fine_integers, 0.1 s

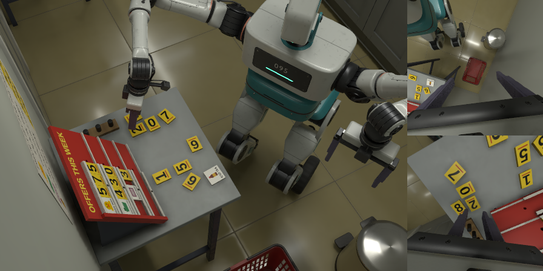R 488 -352 73, 18 -9 -98, 88 47 12, 43. L 376 339 311, 0 0 -100, 0 100 0, 128. Camera 1073 293 1464, -42 -26 -87, -56 83 2
48846,-35192,7254,15211,25133,235,4272,37601,33856,31108,4,-31416,11,12800

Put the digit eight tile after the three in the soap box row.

47023,-36844,6569,11600,27915,-177,4272,37599,33855,31122,-5,-31416,0,12800
